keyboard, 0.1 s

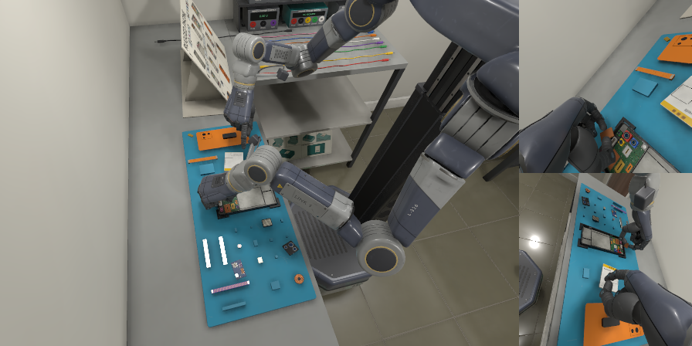R -10 643 619, 5 98 19, -26 19 -95, 0, tips 33 78 94, 29 110 121, 5 40 64, -10 37 59, -22 38 55. L -81 687 386, -2 100 0, 99 2 -10, 4, tips 17 -33 106, 19 -60 108, 7 -44 68, -10 -41 61, -22 -40 55. Base. Camera 1518, 4 82 57, 100 -5 0

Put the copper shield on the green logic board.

L> d4 f1 s3 q4 x2
